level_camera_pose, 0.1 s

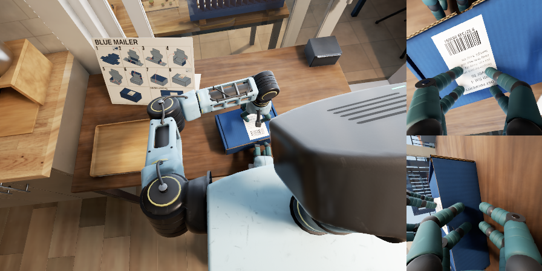R 146 820 287, 5 53 85, -2 85 -53, 23, tips 18 -23 132, 19 16 131, -19 16 131, -19 -12 129. L 127 760 406, -2 100 8, -99 -3 14, 34, tips 18 25 131, 19 -25 131, -19 -25 131, -19 36 132. Base. Camera 859, -9 91 40, 100 10 0
R536705322505553585498585447023t500500500i500500500m500500500r500500500 L532690352498600508401497514034t500500500i500500500m500500500r500500500 B500500500

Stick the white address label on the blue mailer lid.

R536704324505552585497586448010t501509497i500492497m500492498r500500501 L531690353499600507401498512035t500501500r500464489
